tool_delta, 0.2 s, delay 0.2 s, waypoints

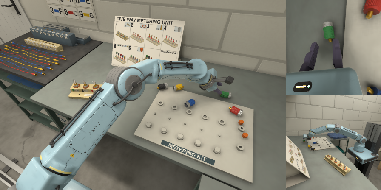R 332 542 553, 73 69 4, -22 29 -93, 36. Base. Camera 599, -4 70 71, 100 5 0

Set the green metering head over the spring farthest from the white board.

R500501518500500501500 B500500500
